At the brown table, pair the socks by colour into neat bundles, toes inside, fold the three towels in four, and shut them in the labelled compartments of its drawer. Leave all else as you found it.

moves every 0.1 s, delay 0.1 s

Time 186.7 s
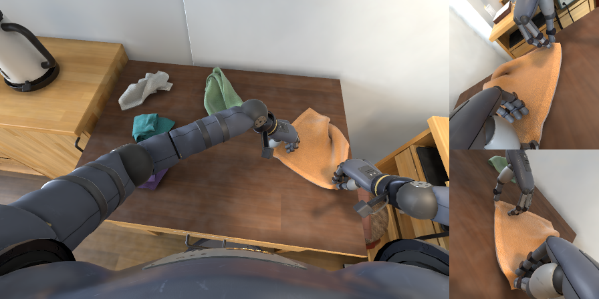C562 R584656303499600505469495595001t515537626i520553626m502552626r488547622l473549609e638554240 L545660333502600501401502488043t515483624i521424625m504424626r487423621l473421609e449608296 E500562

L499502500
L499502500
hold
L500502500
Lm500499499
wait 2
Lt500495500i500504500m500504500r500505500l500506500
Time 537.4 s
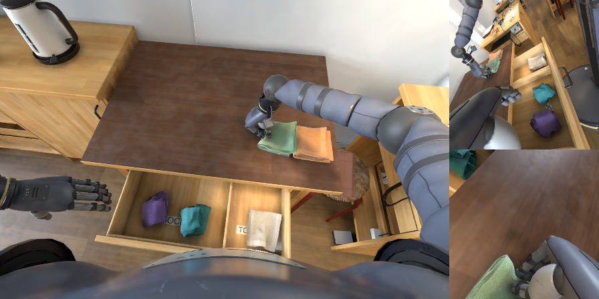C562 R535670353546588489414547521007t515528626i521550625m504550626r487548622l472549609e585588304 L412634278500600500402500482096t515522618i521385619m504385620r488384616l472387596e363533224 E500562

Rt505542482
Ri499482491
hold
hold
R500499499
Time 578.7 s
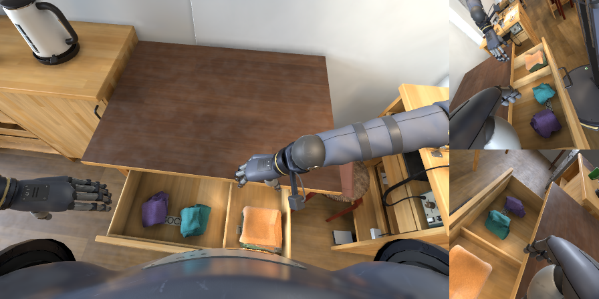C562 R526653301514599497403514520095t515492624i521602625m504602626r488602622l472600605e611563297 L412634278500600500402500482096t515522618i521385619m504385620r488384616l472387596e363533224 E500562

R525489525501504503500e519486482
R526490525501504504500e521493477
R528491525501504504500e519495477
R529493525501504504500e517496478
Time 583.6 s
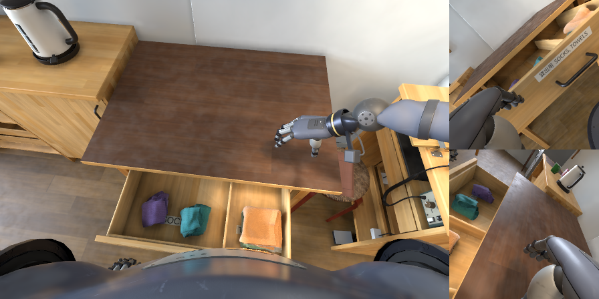C562 R553645326500600500406500534095t515492624i521602625m504602626r488602622l472602604e628556276 L431688236508597524471526408096t515512623i521396625m504394625r488393622l472396602e374595240 E500562

L511522503501495500500
L509519504501496500500
L507515504501497500500
L505511504500498500500
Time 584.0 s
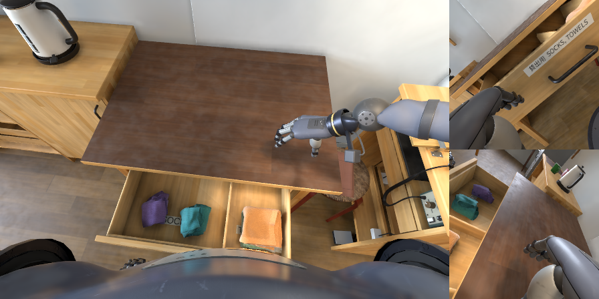C562 R553645326500600500406500534095t515492624i521602625m504602626r488602622l472602604e628556276 L435698237506596527478527406096t515512623i521396625m504394625r488393622l472396602e381604237 E500562

L503506503500499500500
hold
hold
L500500502
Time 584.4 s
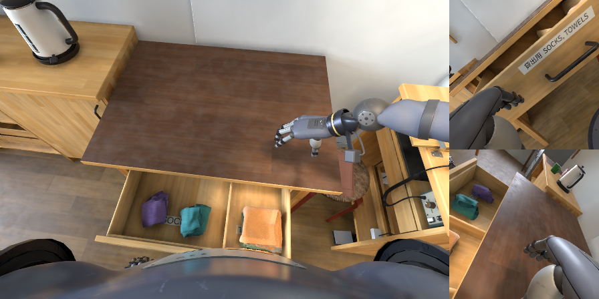C562 R553645326500600500406500534095t515492624i521602625m504602626r488602622l472602604e628556276 L437701238506596527480528406096t515512623i521396625m504394625r488393622l472396602e384607237 E500562

L501500505
L501500507
L501499507
L501499508
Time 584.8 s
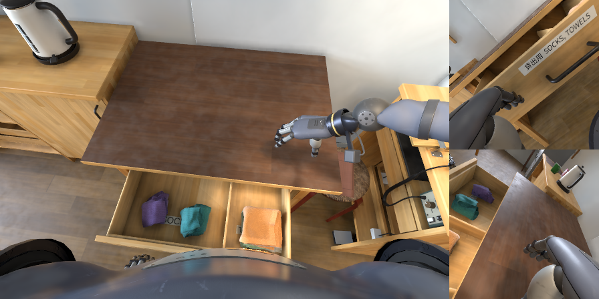C562 R553645326500600500406500534095t515492624i521602625m504602626r488602622l472602604e628556276 L437701240506596527480528406096t515512623i521396625m504394625r488393622l472396602e384606238 E500562

L501500508e500500507
L501500508
L501500509
L501500510
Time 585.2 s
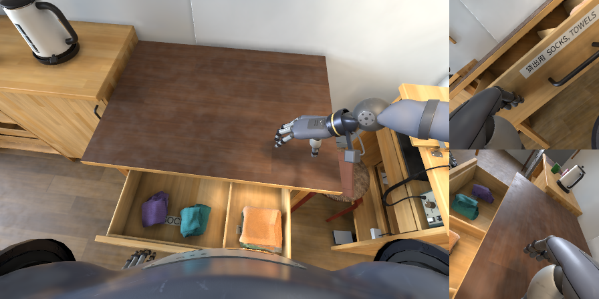C562 R553645326500600500406500534095t515492624i521602625m504602626r488602622l472602604e628556276 L438701244506596527480528406096t515512623i521396625m504394625r488393622l472396602e383606240 E500562

L501500513m500497500
L502501517m500494499
L502502521m500491499r500496499
L502502522m500489498
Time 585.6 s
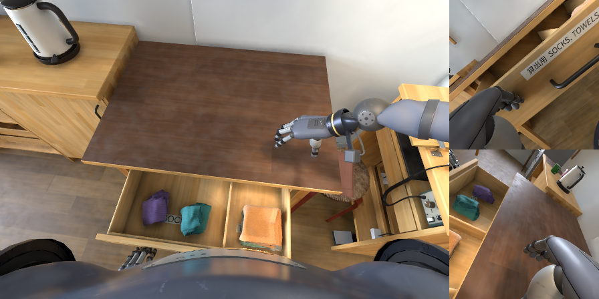C562 R553645326500600500406500534095t515492624i521602625m504602626r488602622l472602604e628556277 L438701248506596528480529406096t515512623i521396625m504400626r488396622l472396602e383605242 E500562

L502501522m500488498r500495499
L502501522m499488498r499495499
L502501522m499488497
L502501521m499488497
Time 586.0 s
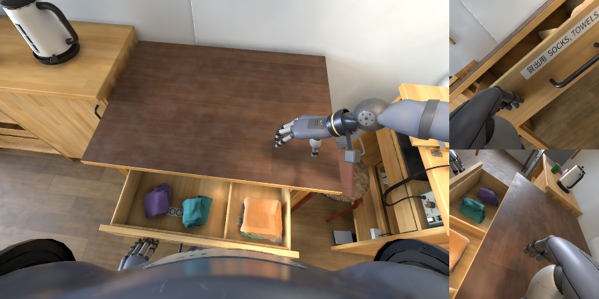C562 R553645326500600500406500534095t515492624i521602625m504602626r488602622l472602604e628556277 L439701254506596528480528406096t515512623i521396625m504398626r488394622l472396602e382605244 E500562

L502500522m499488497r499496498
L502500522e500497512
L502500522m499488497
L503500522m499488496
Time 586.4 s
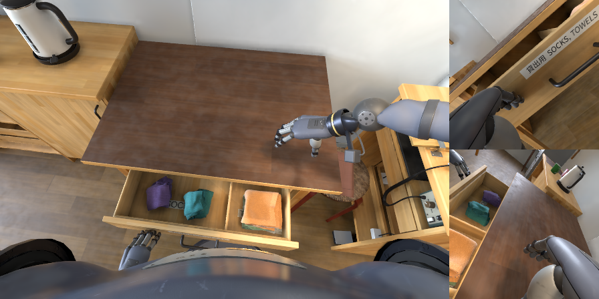C562 R553645326500600500406500534095t515492624i521602625m504602626r488602622l472602604e628556277 L440701260506596527480528406096t515512623i521396625m504396626r487393621l472396602e382604247 E500562

L503500522m499487496
L502500522
L502499522
L502499522
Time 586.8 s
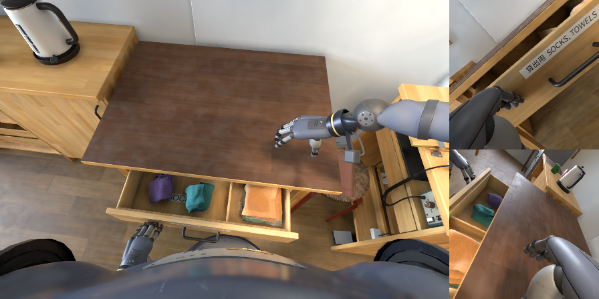C562 R553645326500600500406500534095t515492624i521602625m504602626r488602622l472602604e628556277 L441702266506596527480528406096t515512623i521396625m504395626r487392621l472396602e382604250 E500562

L502499523r500498500
L502499522m499487496
L502499522
L502499522
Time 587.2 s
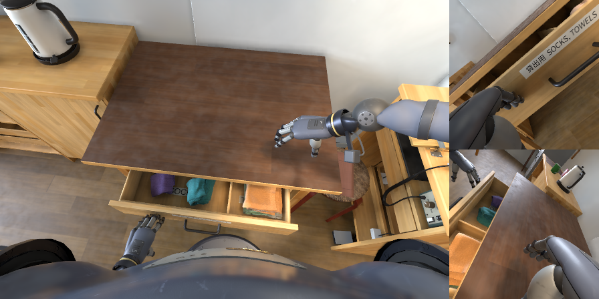C562 R553645326500600500406500534095t515492624i521602625m504602626r488602622l472602604e628556277 L441702272506596527480528406096t515512623i521396625m504395626r487392621l472396602e382603252 E500562

L503499523
L503499523m499487496
L502499523r500499500e501498511
L502499522e501498512
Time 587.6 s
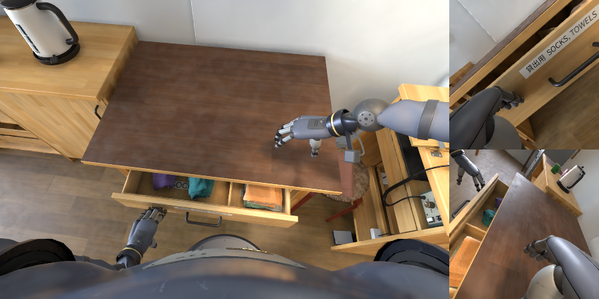C562 R553645326500600500406500534095t515492624i521602625m504602626r488602622l472602604e628556277 L442702279506596527480528406096t515512623i521396625m504394626r487392621l472396602e382603254 E500562

L502499522
L502499522m499486496
L502499522
L502499522
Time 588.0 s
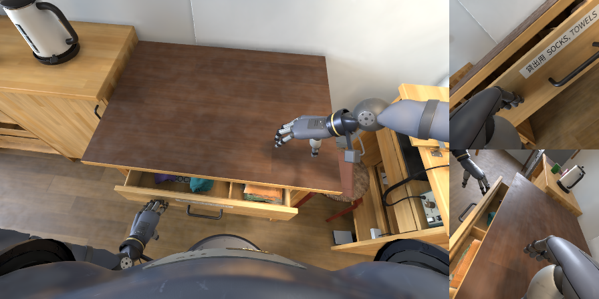C562 R553645326500600500406500534095t515492624i521602625m504602626r488602622l472602604e628556277 L443702285506596527480528406096t515512623i521396625m504394626r487392622l472396602e383602257 E500562

L502499520r500500499
L502499519
L502499518
L502499516r500501500
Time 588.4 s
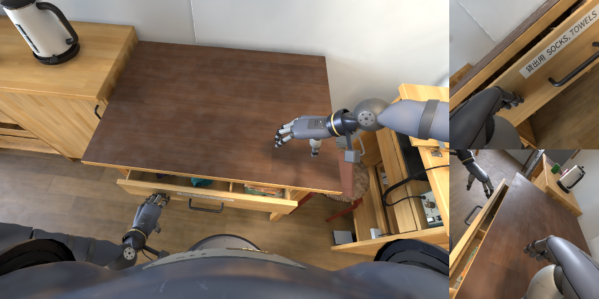C562 R553645326500600500406500534095t515492624i521602625m504602626r488602622l472602604e628556277 L444702291506596527480528406096t515512623i521396625m504394626r487392621l472396602e383602259 E500562

L501498514r500501501
L501498513m499487495
L501499512
hold
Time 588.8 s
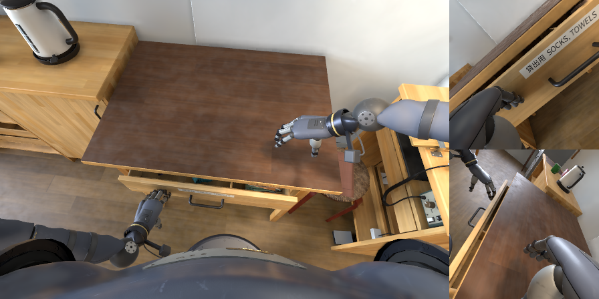C562 R553645326500600500406500534095t515492624i521602625m504602626r488602622l472602604e628556277 L444702294506596527480528406096t515512623i521396625m504395625r487393622l472396602e384602261 E500562

hold
hold
L500498508m500486496
L500498510m500485496
L501499512
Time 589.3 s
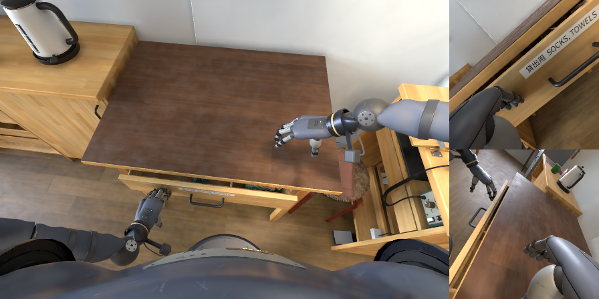C562 R553645326500600500406500534095t515492624i521602625m504602626r488602622l472602604e628556277 L444702295506596527480528406096t515512623i521396625m504395625r487393622l472396602e384602261 E500562

L501499512
L501498511m499486496
L501498511
L501498512
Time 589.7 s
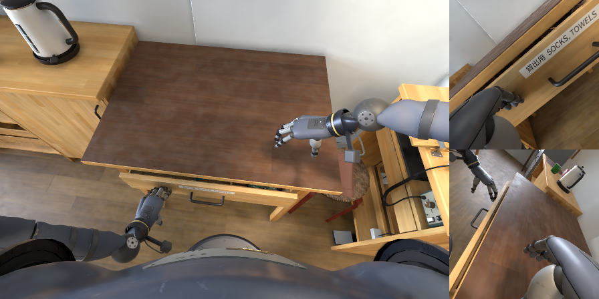C562 R553645326500600500406500534095t515492624i521602625m504602626r488602622l472602604e628556277 L445702297506596527480528406096t515512623i521396625m504393626r487393622l472396602e384602261 E500562

L501498512
L501498512
L501498512
L501498512m499487496
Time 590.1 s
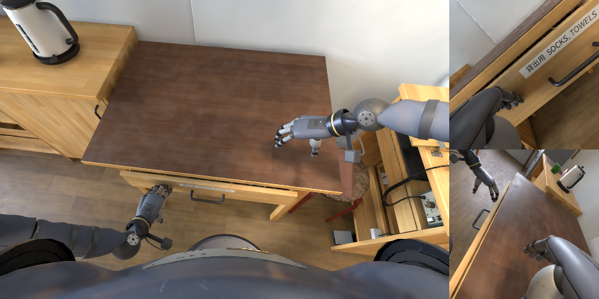C562 R553645326500600500406500534095t515492624i521602625m504602626r488602622l472602604e628556277 L445702299506596527480527406096t515512623i521396625m504394626r487393622l472396602e384602262 E500562

L501499511
L501499511
L501498512
L501498512
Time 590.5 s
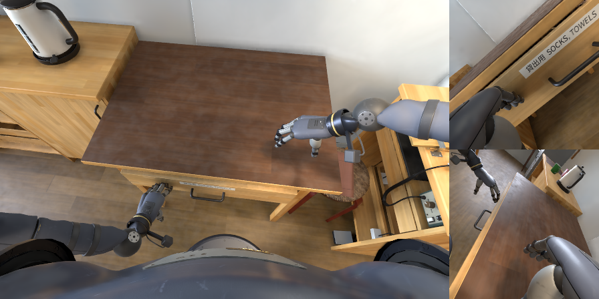C562 R553645326500600500406500534095t515492624i521602625m504602626r488602622l472602604e628556277 L445702300506596527480528406096t515512623i521396625m504394626r487393622l472396602e384602263 E500562

L501498512
L501498512
L501498512
L501499512
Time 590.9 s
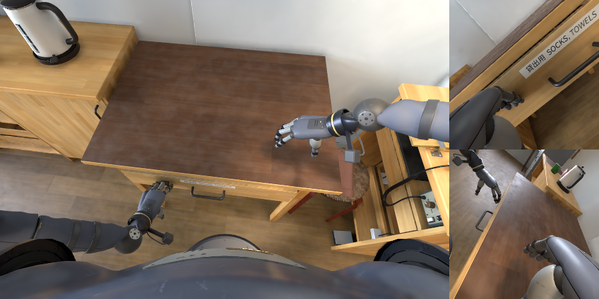C562 R553645326500600500406500534095t515492624i521602625m504602626r488602622l472602604e628556277 L445702302506596527480528406096t515512623i521396625m504394626r487393622l472396602e385602263 E500562

L501499512
L501498511
L501498511
L501498512e502498508
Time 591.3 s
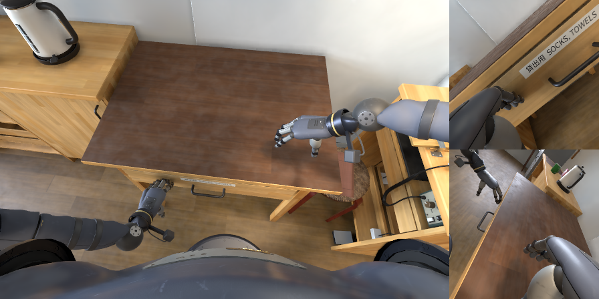C562 R553645326500600500406500534095t515492624i521602625m504602626r488602622l472602604e628556277 L446702304506596527480528406096t515512623i521396625m504394626r487393622l472396602e385602264 E500562

L501499512m499487495
L501499511
L500499513
L500499514
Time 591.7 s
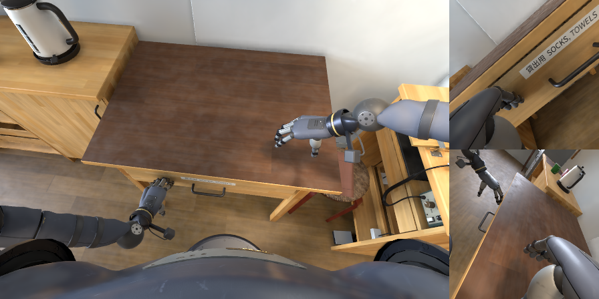C562 R553645326500600500406500534095t515492624i521602625m504602626r488602622l472602604e628556277 L446702305506596528480528406096t515512623i521396625m504396625r487394622l472396602e386602266 E500562

L500500501m500483495
Lr500498499
Lm500485496
Lm500489497
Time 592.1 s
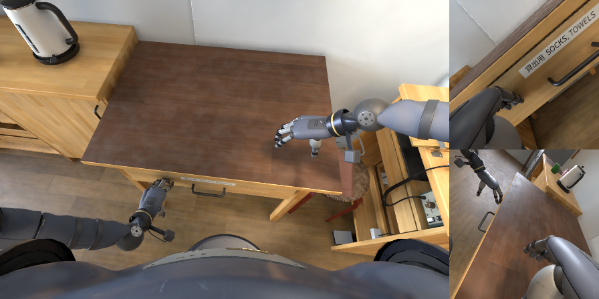C562 R553645326500600500406500534095t515492624i521602625m504602626r488602622l472602604e628556276 L446702304506596528480528406096t515512623i521396625m503391624r487393622l472396602e385602264 E500562

hold
Lm500491497r500501500
L499498504t500505497i500490495m500486493r500495497l500495496
L498498499t500509495i500491495m501483491r500492496l501494496
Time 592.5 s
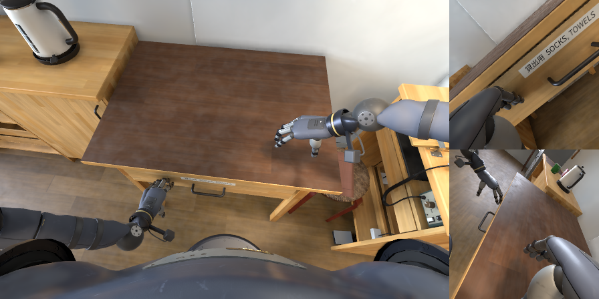C562 R553645326500600500406500534095t515492624i521602625m504602626r488602622l472602604e628556277 L446702304506596527480528406096t515512623i521396625m504390624r488393621l472396602e385602264 E500562

L496497493i500492495m500483491l500493495
L494496485t500504498i500495497m500487493
L492497478i500495497m500493496
L491497475i500496497m500506503
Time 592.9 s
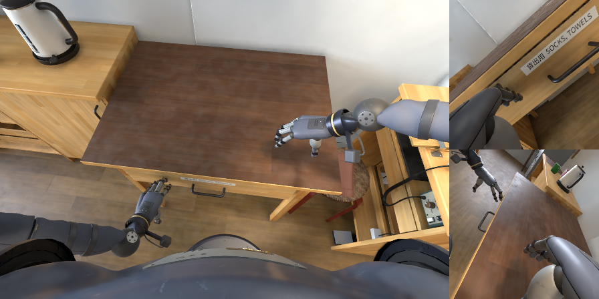C562 R553645326500600500406500534095t515492624i521602625m504602626r488602622l472602604e628556276 L444701298506596527480528406096t515520619i521391623m504373615r487385617l472389598e383601262 E500562

L490496475499500500500i500496497m500511505
L490495476i500496497m500511505
L489494477499501500500i501496497e492492493
L489492479499502500500i501496497
